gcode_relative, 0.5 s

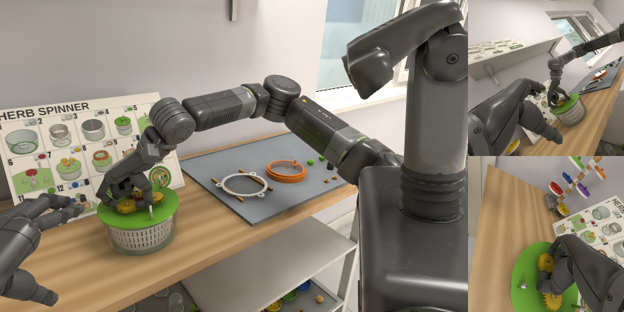R 577 -62 94, 0 0 -100, 94 33 0, 21, tips 16 22 106, 17 71 108, 7 45 63, -10 43 56, -22 42 51. L 503 158 181, 15 -75 -64, -12 63 -77, 96, tips 15 12 123, 21 -106 124, 4 -106 125, -13 -107 122, -28 -104 102. Base. Camera 182 385 467, 30 -86 -40, -94 -34 2

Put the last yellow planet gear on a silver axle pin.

T1 G91 G1 X0.3 Y-0.1 Z0.7 A0.0 B0.0 C0.0 S22.3
T1 M100 (thumb) 0.1 -8.5 2.3
T1 M100 (index) -1.1 8.9 3.3
